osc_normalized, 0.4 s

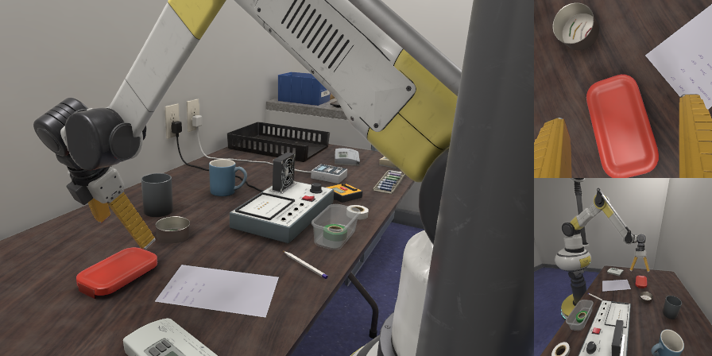R 696 7 849, 15 -40 -90, -99 -13 -10, 111. Camera -78 400 1260, 66 -67 -33, -71 -70 2

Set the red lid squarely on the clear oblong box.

[0.065, 0.182, -0.177, -0.040, 0.130, 0.132, -1.00]
